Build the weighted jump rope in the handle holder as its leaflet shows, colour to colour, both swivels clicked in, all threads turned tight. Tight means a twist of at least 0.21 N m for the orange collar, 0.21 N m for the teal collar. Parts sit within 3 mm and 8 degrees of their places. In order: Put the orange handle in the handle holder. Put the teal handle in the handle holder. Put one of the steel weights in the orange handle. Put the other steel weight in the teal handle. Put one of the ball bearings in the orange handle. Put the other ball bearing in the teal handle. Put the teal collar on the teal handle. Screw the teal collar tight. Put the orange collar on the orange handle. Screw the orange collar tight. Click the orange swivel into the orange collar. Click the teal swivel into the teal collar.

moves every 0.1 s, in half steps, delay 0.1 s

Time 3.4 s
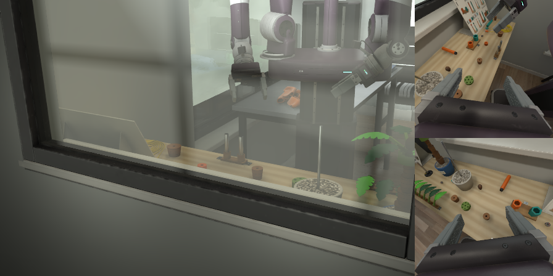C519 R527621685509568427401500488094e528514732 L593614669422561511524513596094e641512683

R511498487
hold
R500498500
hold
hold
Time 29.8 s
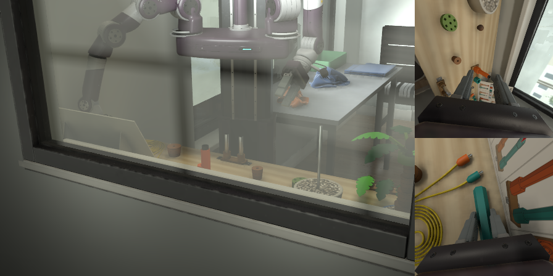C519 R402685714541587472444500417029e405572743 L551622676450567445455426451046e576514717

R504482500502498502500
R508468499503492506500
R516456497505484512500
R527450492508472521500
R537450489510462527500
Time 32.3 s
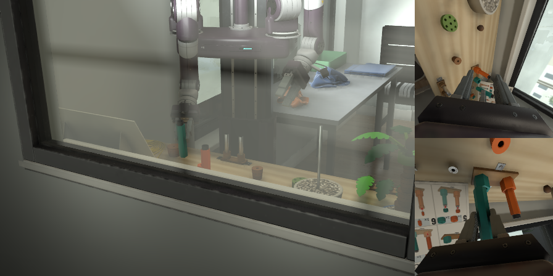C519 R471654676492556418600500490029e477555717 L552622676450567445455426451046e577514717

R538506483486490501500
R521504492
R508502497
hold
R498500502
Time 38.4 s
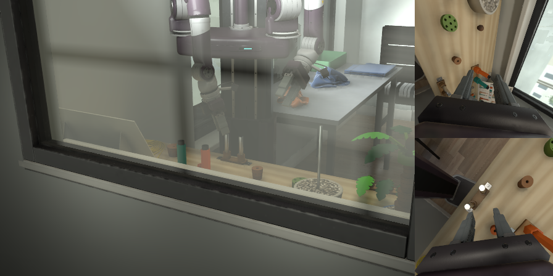C519 R506655704537593505519497402042e480536719 L552622676449567445455426451046e577514717

R541486508504548454500
R537486507499540462500
R533488509497532472500e495520516
R526492506498522482500e504512504
R518496506499512490500e506508501
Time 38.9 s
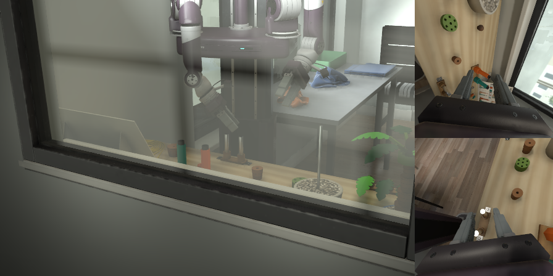C519 R516653706565575488483499402042e477541724 L552622676449567445455426451046e577514717

R510498505e504504500
Re502502500
hold
hold
R504504500
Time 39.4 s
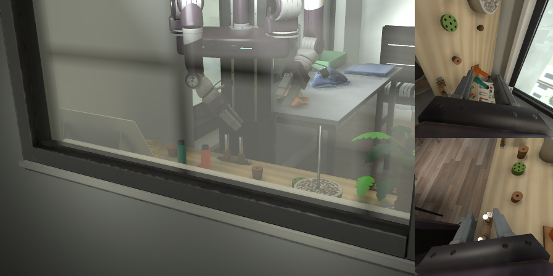C519 R518652706566573486479500402042e478542724 L552622676450567445455426451046e577514717

R512512499
R518522500
R518530500500498498500
R512532499
R504528500498500500500
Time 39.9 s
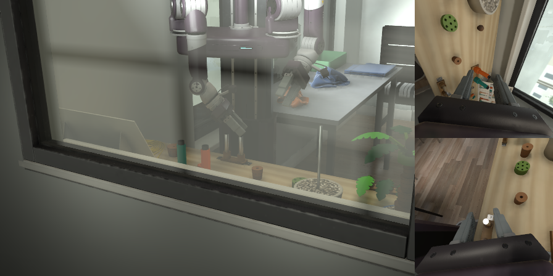C519 R522659705567573487480500402042e481549723 L552622676450567445455426451046e577514717

R500520502
R500512504
R500504502
R498500502500500500466
hold
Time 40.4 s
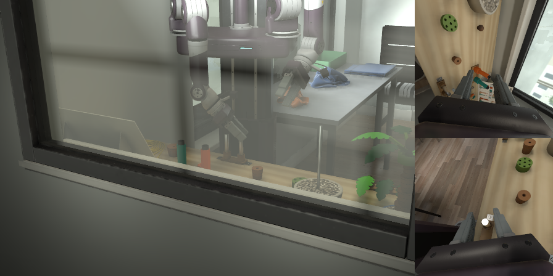C519 R523663705567573486480499402040e481552723 L552622676450567445455426451046e577514717

hold
hold
R500498502
R500492502
R498482502
R498468502
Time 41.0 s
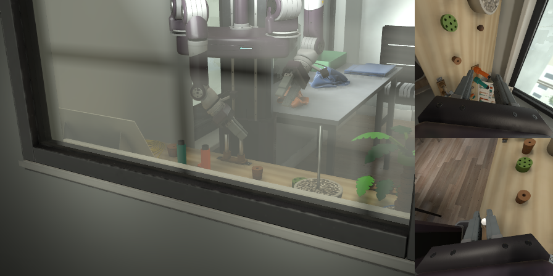C519 R523662706567573486480500402015e481551723 L552622676450567445455426451046e577514717

R500456500
R497446494500504500500
R489438483500512500500
R479436460500526500500
R471436437500538500500
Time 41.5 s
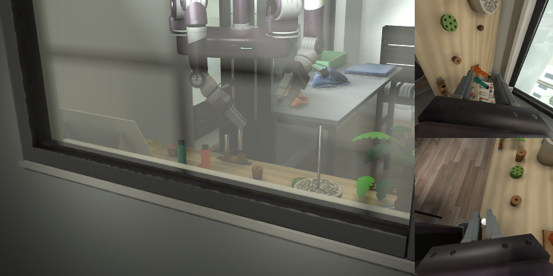C519 R521648702565573481473499404015e480536726 L552622676449567445455426451046e577514717

R459434414500550500500
R449436397500562500500
R444440391500566500500
R443444393500562502500
R449454401500554502500
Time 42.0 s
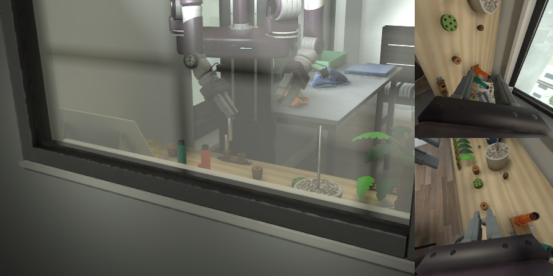C519 R508631677548573452429500430015e477523729 L552622676449567445455426451046e577514717

R457464418500544500500
R469476443500528500500
R481486468500514502500
R489492485
R496496498498502500500
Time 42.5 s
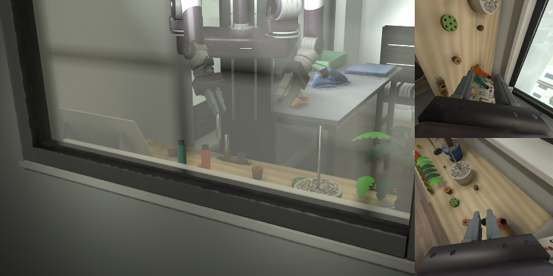C519 R500624660532574441412500452015e477521728 L552622676450567445455426451046e577514717

hold
hold
hold
R492498497
R483500492
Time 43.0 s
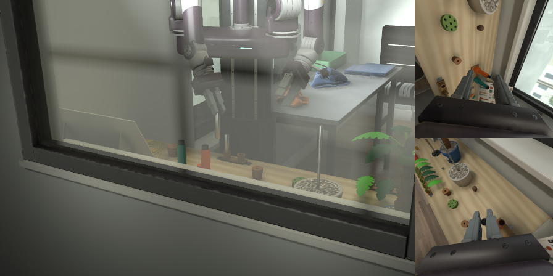C519 R500624659532574440412500453015e477522728 L552622676450567445455426451046e577514717

R471500487
R464502481
R462504481502502500500
R467504485
R479506490
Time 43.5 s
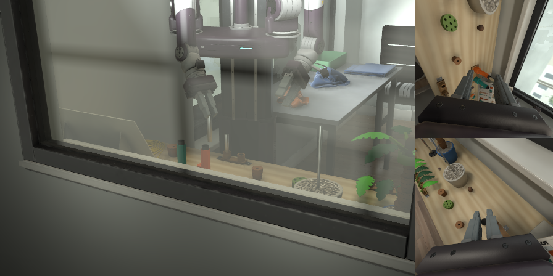C519 R491625654532574441412501453015e472523723 L552622676450567445455426451046e577514717

R488510497
R496512502
R500512504
R500506502
R500504502
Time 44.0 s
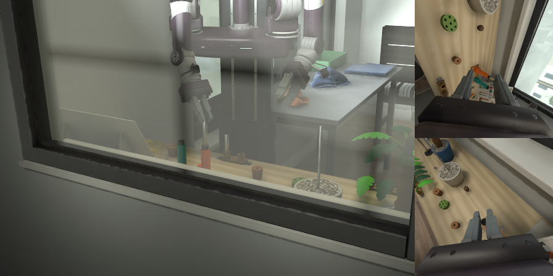C519 R489629653531574441411500453015e471526722 L552622676450567445455426451046e577514717

hold
hold
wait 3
R500496504
hold
hold
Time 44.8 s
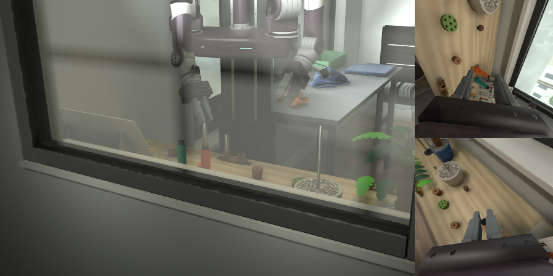C519 R489629653531574441412500453015e471526722 L552622676450567445455426451046e577514717

R500498504
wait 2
R500504504
R500512504
R498522504
R498532504
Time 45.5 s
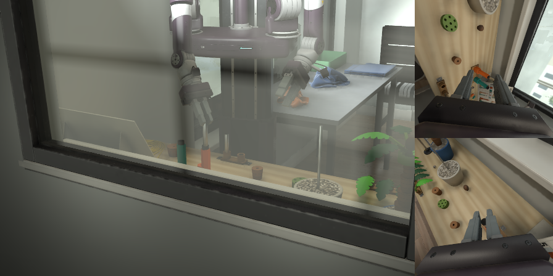C519 R489632653531574441412500453015e471529721 L552622676450567445455426451046e577514717

R499544506
R499550506
R499546506498498502500
R499538506
R499526506500500500500
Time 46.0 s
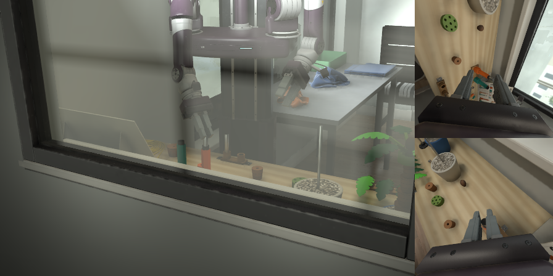C519 R489645654532574441412499452015e471541718 L552622676450567445455426451046e577514717

R497516506500500500517
R498508504
hold
hold
hold
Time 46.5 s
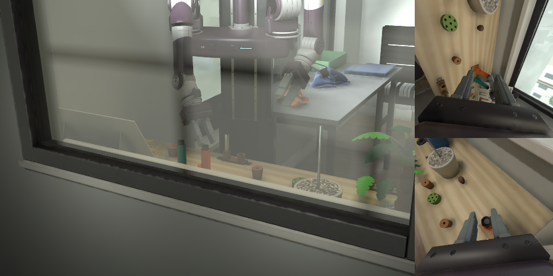C519 R489648654532574441412499452032e471543718 L552622676450567445455426451046e577514717

hold
R500498504
R500494504
R497486506
R499478512
R500470522500496500500
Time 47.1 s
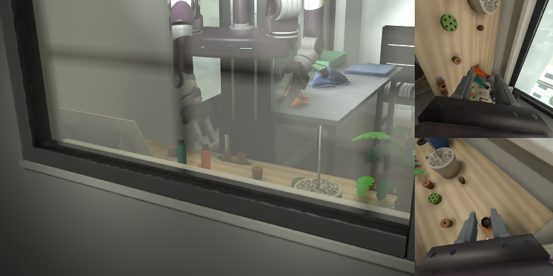C519 R489646655532574441412499452032e471540719 L552622676450567445455426451046e577514717

R505468539502486500510
R513476561502474500500
R523490582502464500500
R533506601502454500500
R538516614504448500500
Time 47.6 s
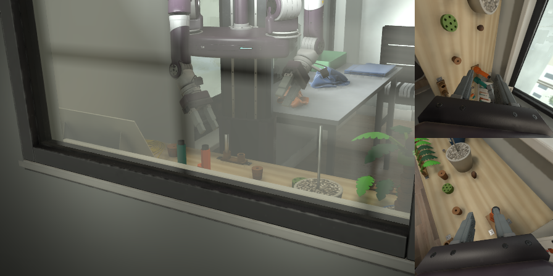C519 R493641670543575450424499434042e468533724 L552622676449567445455426451046e577514717

R538522618504446500500
R536526618502446500500
R536528618504448500500
R532526609504454500500
R526522593502462500500e506518497
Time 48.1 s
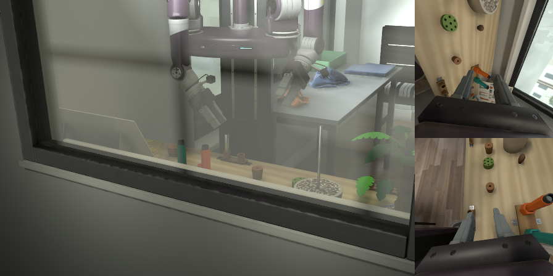C519 R503648701559577477464500407042e469536726 L552622676450567445455426451046e577514717

R518516570502474500500e507514493
R512510545502486500500e506510497
R506506523e504508500
R501502510e500504500
Re498502500
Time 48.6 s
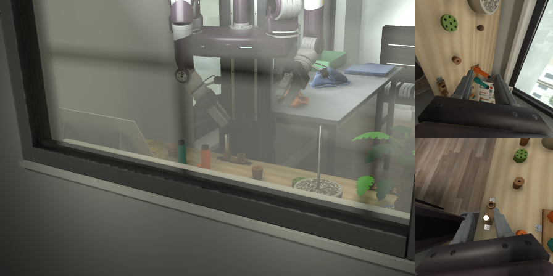C519 R506652714561578487479500402042e470538725 L552622676450567445455426451046e577514717

hold
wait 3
R500500500
hold
hold
hold
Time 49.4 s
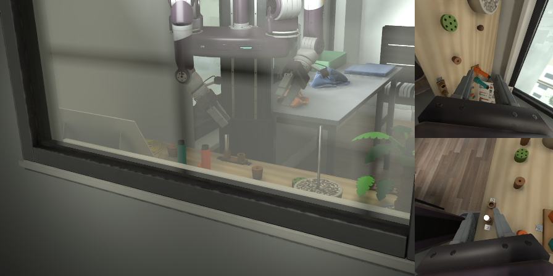C519 R506652714561578488479501402042e470538725 L552622676450567445455426451046e577514717

R502506500
R506516499498498500500
R508528497
R510534497
R508534497
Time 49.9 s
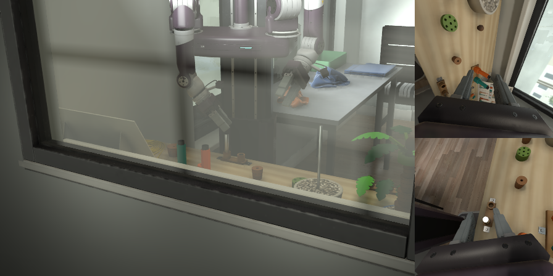C519 R509658713562578488480500402042e472544724 L552622676450567445455426451046e577514717

R502530498
R500520502498500500500
R498512502
hold
R500500502500500500466
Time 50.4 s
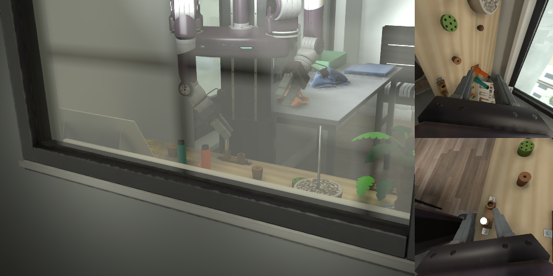C519 R509663713562577487480499402042e472550723 L552622676450567445455426451046e577514717

hold
hold
hold
hold
R500492502
R500482502
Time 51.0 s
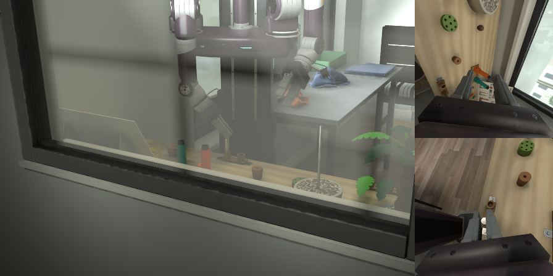C519 R509663713562578487480500402015e473549723 L552622676450567445455426451046e577514717

R498468502
R498456502
R494446495500506500500
R487440487500512500500
R471436469500524498500
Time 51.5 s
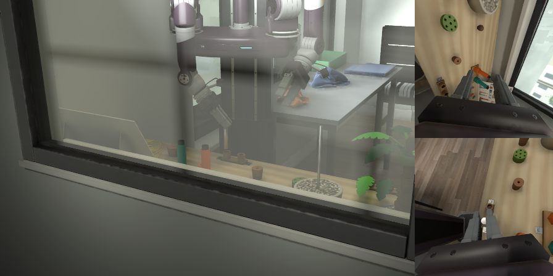C519 R508650712561578484476499403015e472537726 L552622676449567445455426451046e577514717

R454434450500538498500
R438434430500550500500 L498498502
R425436417500560500500
R417440412500566500500
R417446414500564502500
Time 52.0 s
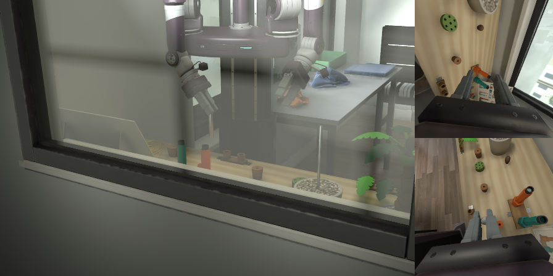C519 R490633692547578458433500426015e464520731 L552622676449567445455426451046e577514717

R425454421500554502500
R436464434500542500500
R452478454498528500500
R470488473498514502500
R485494487500506502500
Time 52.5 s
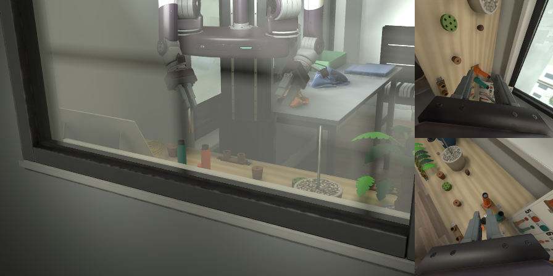C519 R475625677530578445412500452015e462515732 L552622676450567445455426451046e577514717

R496496498
hold
hold
hold
R495498493
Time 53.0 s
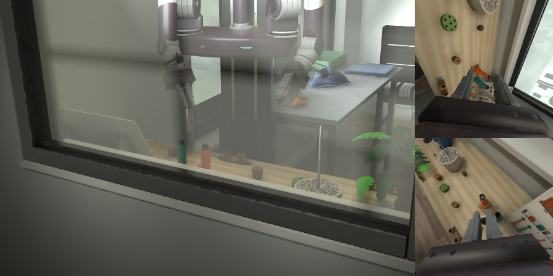C519 R475625677530578445412500453015e462515732 L552622676450567445455426451046e577514717

R487500483
R479502470
R473504461
R477506466500502500500
R482508478
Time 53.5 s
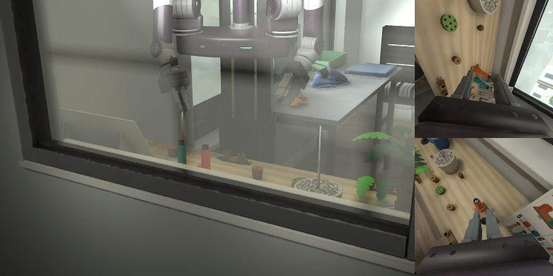C519 R469626668530578445412500453015e458517727 L552622676450567445455426451046e577514717

R491512491
R498512500
R502508502
R500506502
hold
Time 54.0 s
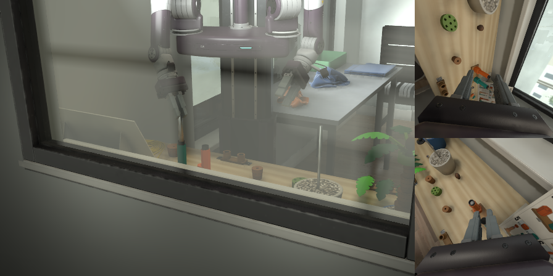C519 R468629666529578445412500453015e458521725 L552622676450567445455426451046e577514717

hold
hold
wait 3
R502496504
hold
hold
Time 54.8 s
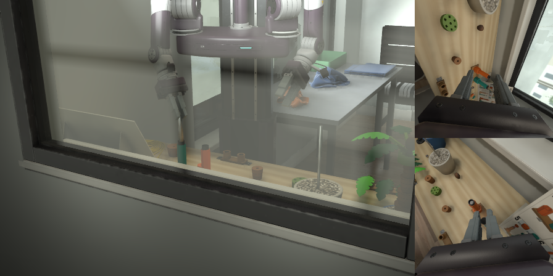C519 R468629667529578445412500453015e458521725 L552622676450567445455426451046e577514717

R500498504
hold
hold
R500504502
R500512504
R500524504
